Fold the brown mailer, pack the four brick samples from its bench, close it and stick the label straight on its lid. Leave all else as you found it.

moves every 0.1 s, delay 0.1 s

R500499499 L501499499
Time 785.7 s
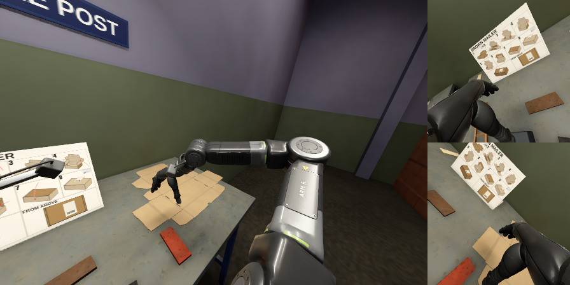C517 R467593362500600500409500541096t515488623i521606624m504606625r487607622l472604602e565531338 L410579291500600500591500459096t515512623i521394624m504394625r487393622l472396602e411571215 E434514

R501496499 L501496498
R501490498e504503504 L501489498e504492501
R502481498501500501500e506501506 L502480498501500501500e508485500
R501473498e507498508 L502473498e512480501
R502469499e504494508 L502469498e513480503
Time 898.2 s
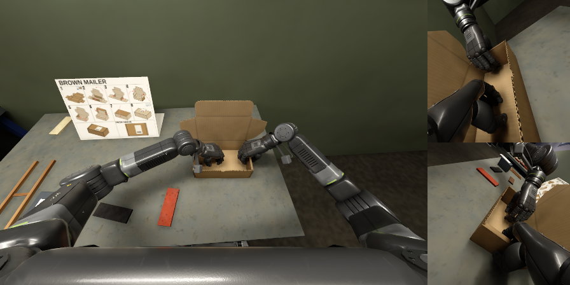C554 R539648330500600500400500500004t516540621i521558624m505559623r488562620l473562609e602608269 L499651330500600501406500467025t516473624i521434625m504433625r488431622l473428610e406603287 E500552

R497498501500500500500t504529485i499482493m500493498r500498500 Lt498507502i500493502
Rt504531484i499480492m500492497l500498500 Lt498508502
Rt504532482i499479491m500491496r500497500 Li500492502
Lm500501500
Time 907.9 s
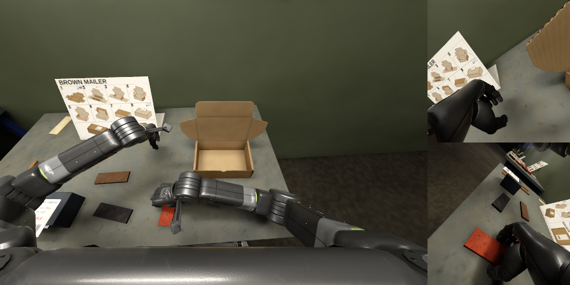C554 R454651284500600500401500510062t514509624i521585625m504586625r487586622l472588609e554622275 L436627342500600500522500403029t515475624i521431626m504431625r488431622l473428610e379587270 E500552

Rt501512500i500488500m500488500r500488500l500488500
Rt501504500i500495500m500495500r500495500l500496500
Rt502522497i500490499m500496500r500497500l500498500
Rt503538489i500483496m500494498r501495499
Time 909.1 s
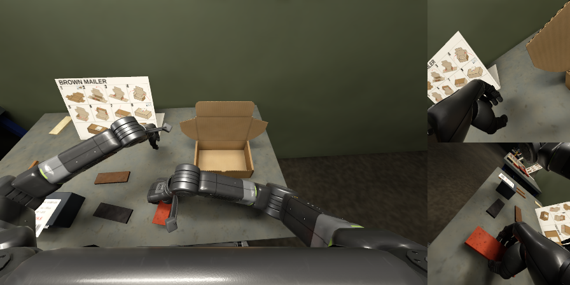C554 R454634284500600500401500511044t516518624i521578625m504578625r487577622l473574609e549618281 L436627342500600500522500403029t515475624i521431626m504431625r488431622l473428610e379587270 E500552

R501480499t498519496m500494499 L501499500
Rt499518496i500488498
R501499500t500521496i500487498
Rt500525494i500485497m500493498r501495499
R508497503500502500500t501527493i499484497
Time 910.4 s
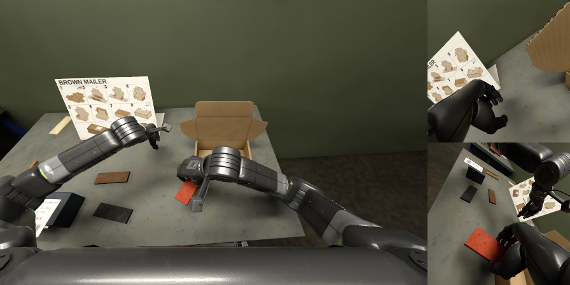C554 R483623299500600500414500551044t515518624i520577625m504577625r488577622l473574609e571616282 L436627342500600500522500403029t515475624i521431626m504431625r488431622l473428610e379587270 E500552

R531493526500520499500
R528494525500520500500
R525494524500520500500t500526494i500485498
R523495524501520500500
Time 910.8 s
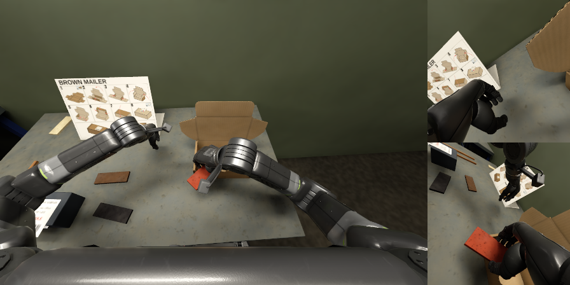C554 R494620309500600499431500572044t515518624i521577625m504577625r488577622l473574609e576615280 L436627342500600500522500403029t515475624i521431626m504431625r488431622l473428610e379587270 E500552

R520496522501520499500
R518497521500520499500t500525494i500486497r500496499
R516497519500520500500t500524495
R515498517500520500500t500523495m501494499
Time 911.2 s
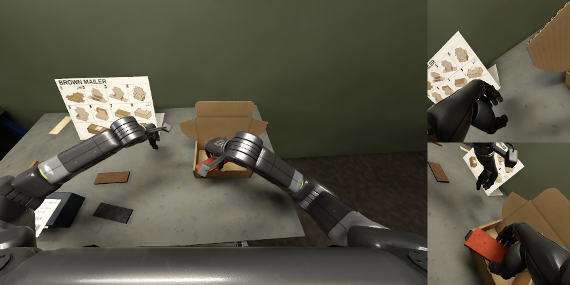C554 R501619317500600499453501588044t515517624i521577625m504577625r487577622l473574609e576615280 L436627342500600499522500403029t515475624i521431626m504431625r488431622l473428610e379587270 E500552

R514499515501520500500i500487498
R513500513501520500500r500497500
R513502511500520500500t500524495
R512506511500520500500
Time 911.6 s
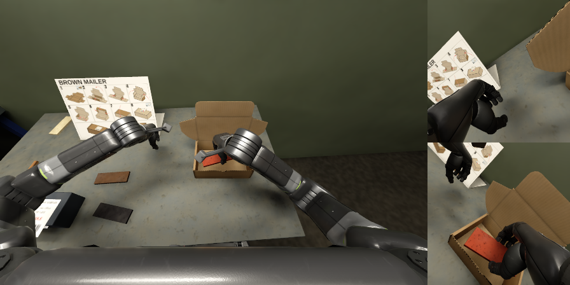C554 R506620323500600500478500598045t514517624i521577626m504577625r487577622l473574609e574616280 L436627342500600499522500403029t515475624i521431626m504431625r488431622l473428610e379587270 E500552

R510512515500520499500
R507522517500517499500
R504537515500510500500
R502549511
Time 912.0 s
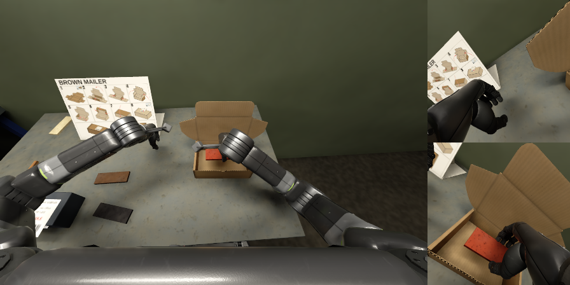C554 R509628329500600499500501600045t514517624i521577626m504577625r487577622l473574609e572618277 L436627342500600499522500403029t515475624i521431626m504431625r488431622l473428610e379587270 E500552

R502555507e513509479
R502550504e511507482
R501538501e507505487
R500523499
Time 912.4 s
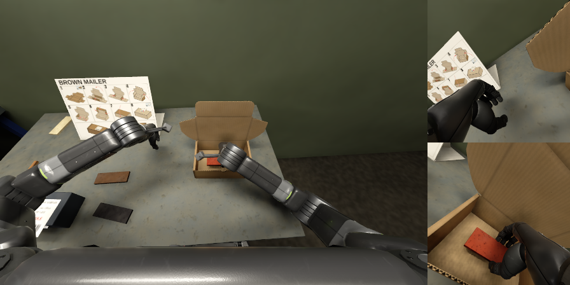C554 R509647331500600499500501600045t514517624i521577626m504577625r487577622l473574609e576621270 L436627342500600500522500403029t515475624i521431626m504431625r488431622l473428610e379587270 E500552

R501511499t502524495r500495499
R501505500
R501502500
hold
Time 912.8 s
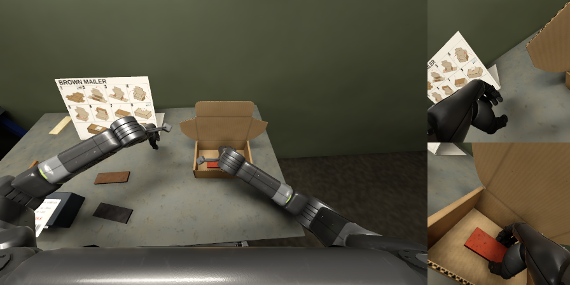C554 R509651331500600500500500600045t515517624i521576625m504577625r487577622l473574609e577622269 L436627342500600500522500403029t515475624i521431626m504431625r488431622l473428610e379587270 E500552

hold
Rt501515498i500492499m500496499r500498500 L486498495500508500500
R501500499t500502500i500499500m500499500r500499500 L472496490500516500500
R501496499t500499500i500501500m500501500r500501500l500501500 L461494486500521500500
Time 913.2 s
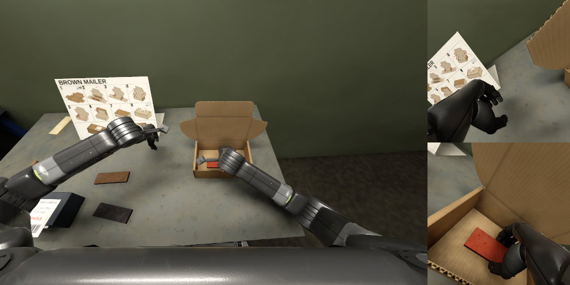C554 R509650331500600500500500600046t515516625i521576626m504577625r487577622l473574609e576622269 L431627340499600500513500401029t515475624i521431626m504431625r488431622l473428610e373583265 E500552

R500488499t500499500i500502500m500502500r500502500l500502500 L462495485500521499500
R501470499t500499500i500502500m500503500r500503500l500503500 L462494486500522499500
R501454497t500498500i500502500m500503500r500503500l500503500 L463494486500522500500
R501447496t500493500i500507500m500507500r500507500l500510500 L463494487500521500500
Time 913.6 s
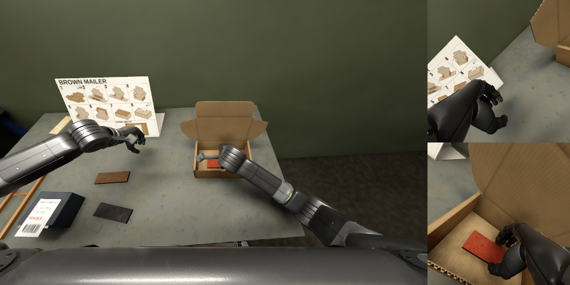C554 R509641330500600500500500600050t515514625i521579626m504580625r487580622l473577609e576621272 L416625335500600499484499401029t515475624i521431626m504431625r488431622l473428610e364567250 E500552

R499447494500499500500l500511500e489488524 L463494487500521500500
R492455486500493499500 L462494487500521500500
R482466476500486499500m500501500 L464495487500520500500
R476484472499481500500 L476496491500513500500
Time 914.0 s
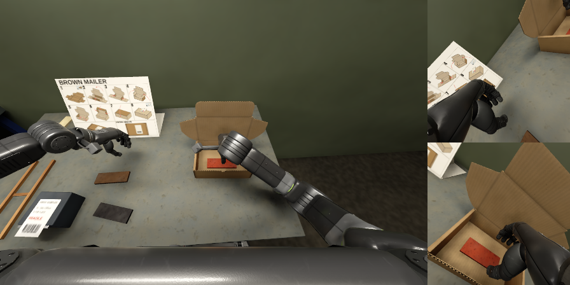C554 R506624325500600500492500600062t515508625i521585626m504586625r487585622l473588609e572617279 L402623330500600499458499409029t515475624i521431626m504431625r488431622l473428610e361554240 E500552

R475495476499481500500
R484502486499487500500 L501499500500502500500
hold
hold
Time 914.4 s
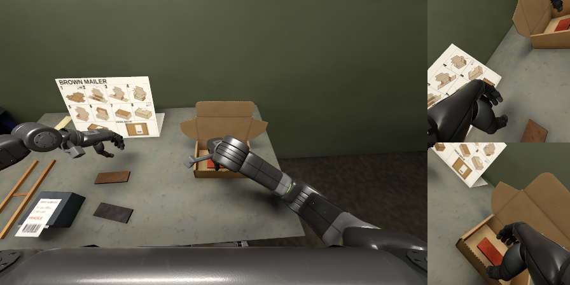C554 R499623319501600500474500597063t515508625i521585626m504586625r487585622l473588609e570618280 L399623329500600500453500412029t515475624i521431626m504431625r488431622l473428610e361552239 E500552

L501499500
hold
B500501500
B499505498
B498511495
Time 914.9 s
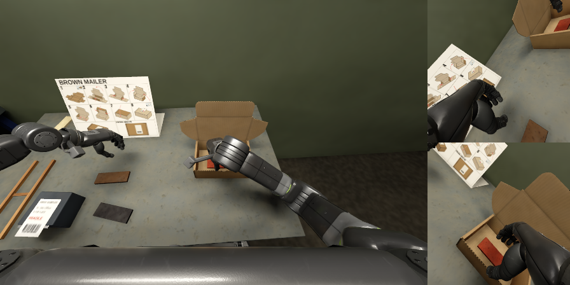C554 R499623319500600500474501597063t515508625i521585626m504586625r487585622l473588609e569618280 L399623329500600500453500412029t515475624i521431626m504431625r488431622l473428610e361552239 E500552

B497517493
R498499499 B496522491
B495528488
B494533485
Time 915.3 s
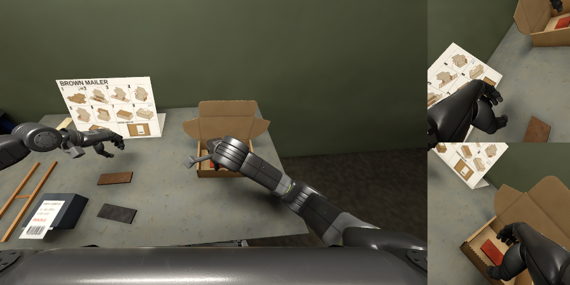C554 R499623319500600499474501597063t515508625i521585626m504586625r487585622l473588609e568618279 L399623329500600500453499412029t515475624i521431626m504431625r488431622l473428610e359552239 E500552

B493539483
B492543482
B491547480
B491551478
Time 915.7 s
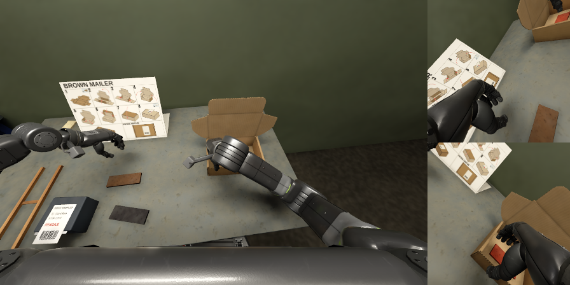C554 R499623319500600500474501597063t515508625i521585626m504586625r487585622l473588609e567618279 L399623329500600500453499412029t515475624i521431626m504431625r488431622l473428610e359552240 E500552

B490554476
B490558475
B489560475
B489562474
